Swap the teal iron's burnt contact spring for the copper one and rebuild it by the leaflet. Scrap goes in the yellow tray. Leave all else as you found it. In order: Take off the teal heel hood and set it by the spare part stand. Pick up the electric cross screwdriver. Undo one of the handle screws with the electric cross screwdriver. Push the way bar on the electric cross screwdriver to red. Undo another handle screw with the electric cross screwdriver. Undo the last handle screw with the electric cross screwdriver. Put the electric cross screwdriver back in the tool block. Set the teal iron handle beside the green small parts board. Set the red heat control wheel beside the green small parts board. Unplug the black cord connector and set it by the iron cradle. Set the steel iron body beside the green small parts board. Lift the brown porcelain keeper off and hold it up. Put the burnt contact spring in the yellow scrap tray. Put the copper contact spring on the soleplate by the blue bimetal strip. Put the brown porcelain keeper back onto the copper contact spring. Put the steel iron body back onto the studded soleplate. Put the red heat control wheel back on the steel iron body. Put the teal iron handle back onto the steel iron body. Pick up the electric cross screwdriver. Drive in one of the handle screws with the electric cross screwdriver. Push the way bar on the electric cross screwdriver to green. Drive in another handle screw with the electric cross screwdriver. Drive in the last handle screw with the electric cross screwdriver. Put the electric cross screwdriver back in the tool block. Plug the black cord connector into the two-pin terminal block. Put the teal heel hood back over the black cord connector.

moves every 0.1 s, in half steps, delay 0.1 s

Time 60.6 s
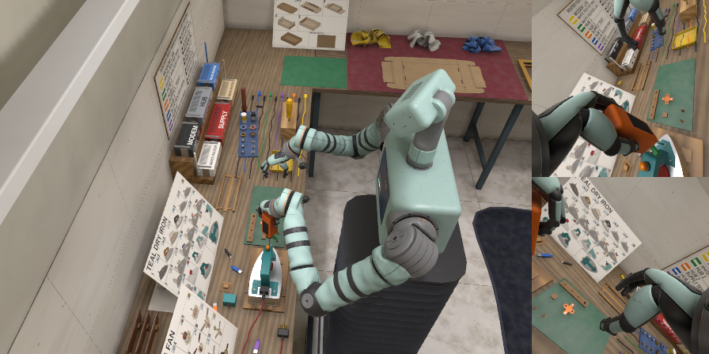C548 R504804529500600500401500511051t512507605i520571606m505571605e580800560 L498810483501600499575499434036t512490604i520441605m506441604e531790399

hold
L501512497
hold
hold
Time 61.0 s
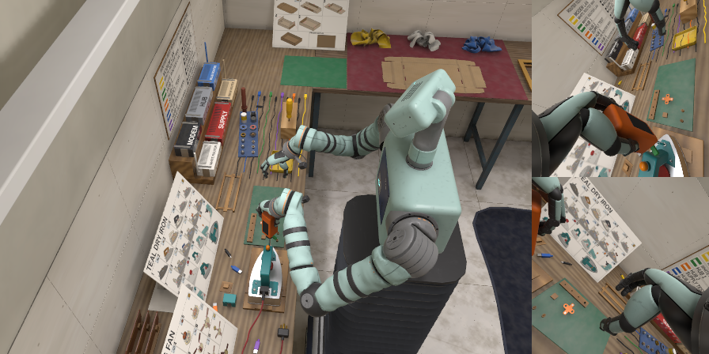C548 R504804529500600500401500511051t512507605i520571606m505571605e580800560 L498810483501600499575499434036t512490604i520441605m506441604e531790399

hold
L500512496
hold
hold
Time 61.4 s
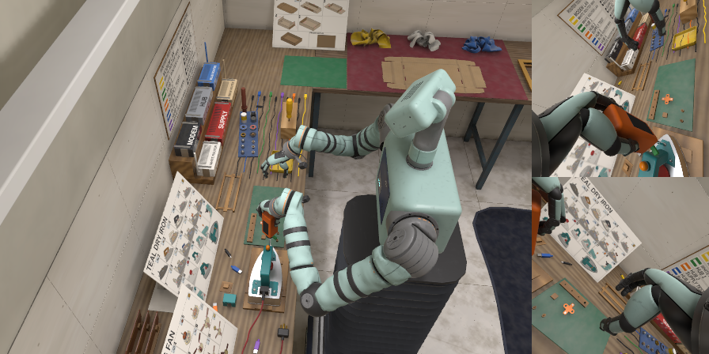C548 R504804529500600500401500511051t512507605i520571606m505571605e580800560 L498810483501600499575499434036t512490604i520441605m506441604e531790399

hold
hold
hold
hold
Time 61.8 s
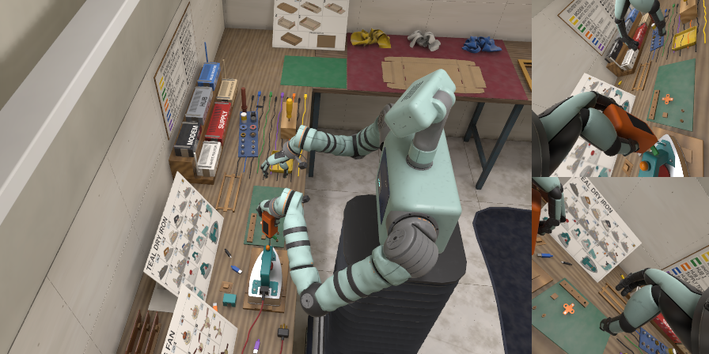C548 R504804529500600500401500511051t512507605i520571606m505571605e580800560 L498809483501600499575499434036t512490604i520441605m506441604e531790399

hold
hold
hold
hold
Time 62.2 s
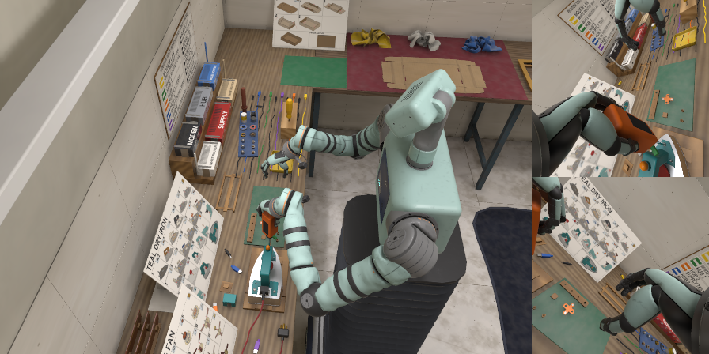C548 R504804529500600500401500511051t512507605i520571606m505571605e580800560 L498810483501600499575499434036t512490604i520441605m506441604e531790399

hold
hold
hold
hold
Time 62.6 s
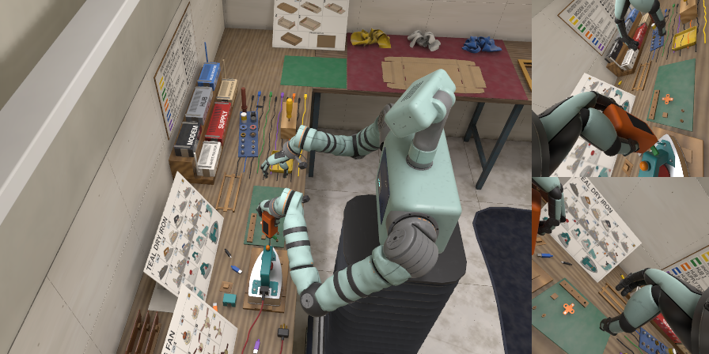C548 R504804529500600500401500511051t512507605i520571606m505571605e580800560 L498809483501600499575499434036t512490604i520441605m506441604e531790399

hold
hold
hold
hold
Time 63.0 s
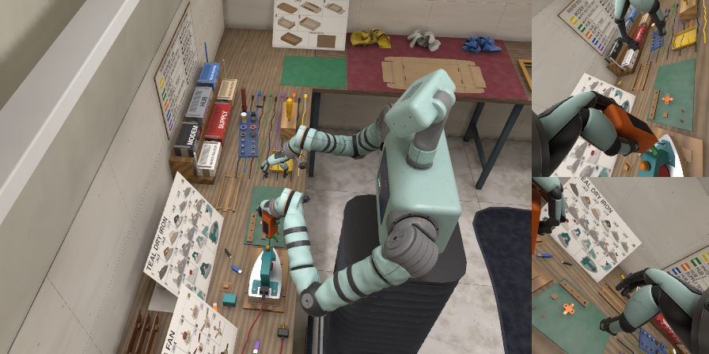C548 R504804529500600500401500511051t512507605i520571606m505571605e580800560 L498809483501600499575499434036t512490604i520441605m506441604e531790399

hold
hold
L499488498
L496464497500498500500
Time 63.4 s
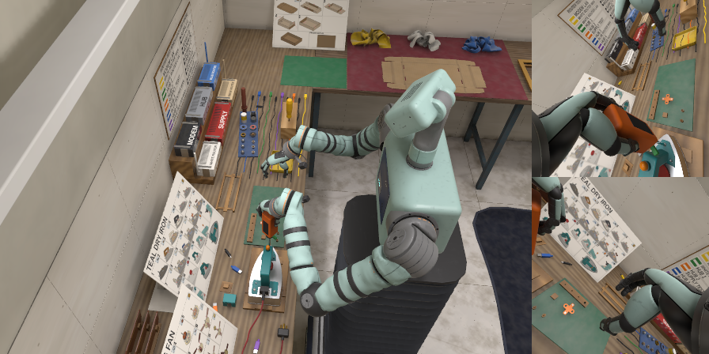C548 R504804529500600500401500511051t512507605i520571606m505571605e580800560 L498809483501600499575499434036t512490605i520441605m506441605e530790400

L473454496500488500500
L452460494500476500500
L448472486500470500500
L456484476501466502500
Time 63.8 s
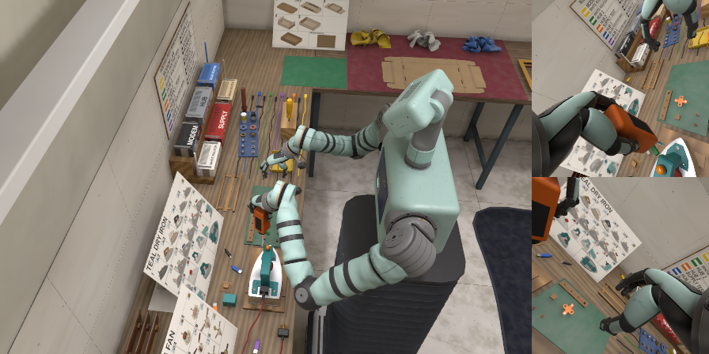C548 R503805529500600500401500511051t512507605i520571606m505571605e580800560 L489802481502600499584498446036t512489605i520441605m506440605e527786403

L467490467499464503500
L478494462498464501500
L483494459500464500500
L485494458501464502500
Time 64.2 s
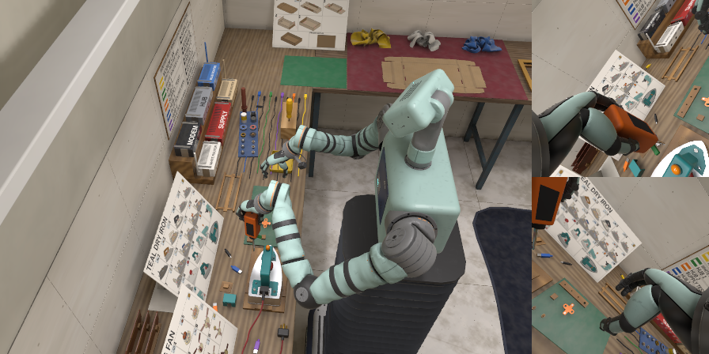C548 R503804529500600500401500511051t512507605i520571606m505571605e580800560 L482801474502600500596498471036t512489605i520441605m506440605e528787403

L488494459499464503500
L490494458498464501500
L490494458500464500500e504504498
L488496459500464500500t501472493e495496491
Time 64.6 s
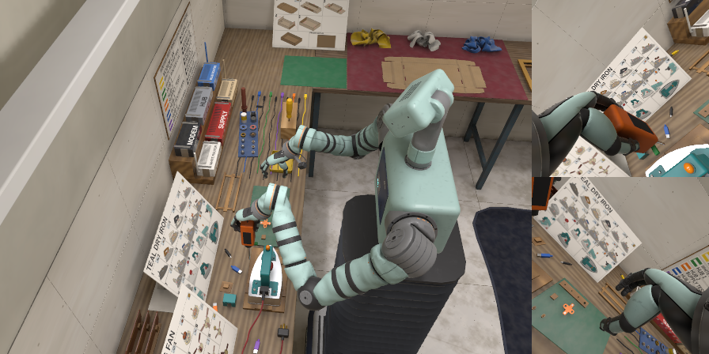C548 R503804529500600500401500511051t512507605i520571606m505571605e580800560 L479800465501600500600499498036t512489605i520441605m506440605e530789403

L488496459498464501500e499500498
L488494459498466501500e501502502
L491494464498470501500e497498499
L492494472500476500500e499498503
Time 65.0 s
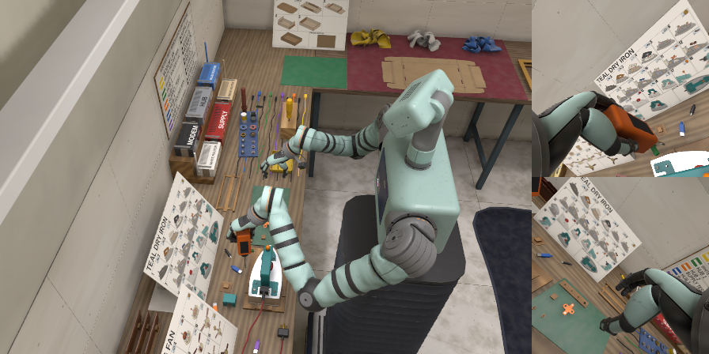C548 R503805529500600500401500511051t512507605i520571606m505571605e580800560 L476800456501600500597499524036t511489604i520441605m506440605e529789402

L496494484500486500500e502500504
hold
hold
hold
hold
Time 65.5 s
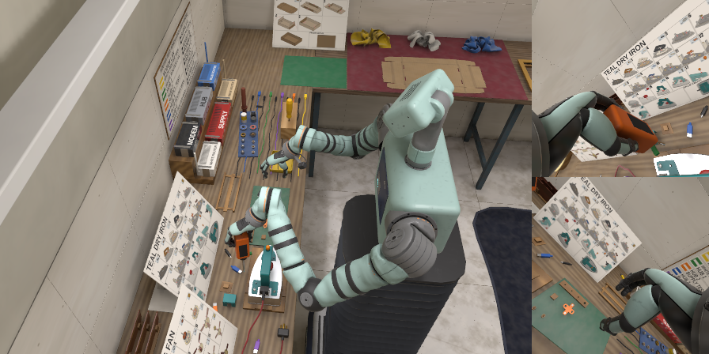C548 R503805529500600500401500511051t512507605i520571606m505571605e580800560 L475800455501600500595499530036t511489604i520441605m506440605e530789403

hold
L502494499
Lt504472494
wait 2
B500499500
B501495499
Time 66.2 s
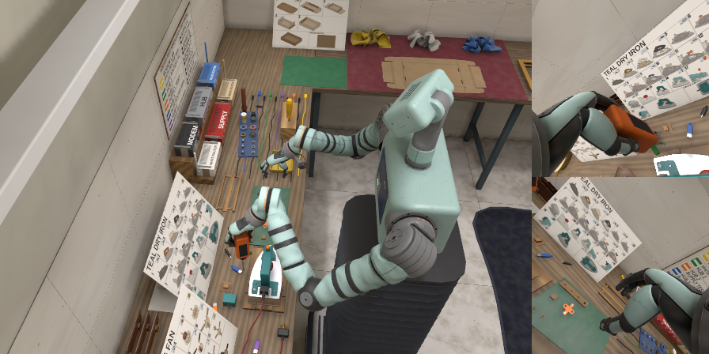C548 R503805529500600500401500511051t512507605i520571606m505571605e580800560 L475800455501600500595499530036t512489605i520441605m506440605e530789403

B501489497
B502483495
B503477494
B503471493
